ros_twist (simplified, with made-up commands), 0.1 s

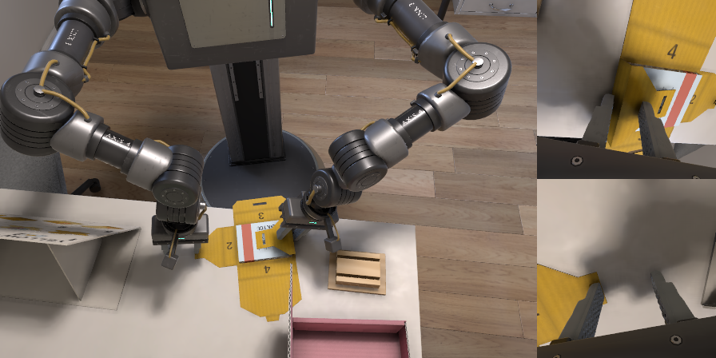R 523 -176 22, 1 -20 -98, 1 -98 21, 54. L 520 64 27, 1 -43 -90, 2 -90 43, 29. Base. Camera 902 29 905, -52 0 -86, 10 99 -5

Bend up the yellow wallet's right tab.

right_twist: {linear: {x: 0.000, y: -0.004, z: 0.028}, angular: {x: 0.00, y: 0.00, z: 0.00}}
right_gripper: {position: 0.055}
left_twist: {linear: {x: 0.000, y: 0.000, z: 0.000}, angular: {x: 0.00, y: 0.00, z: 0.00}}
left_gripper: {position: 0.029}
cmd_vel: {linear: {x: 0.000, y: 0.000}, angular: {z: 0.00}}
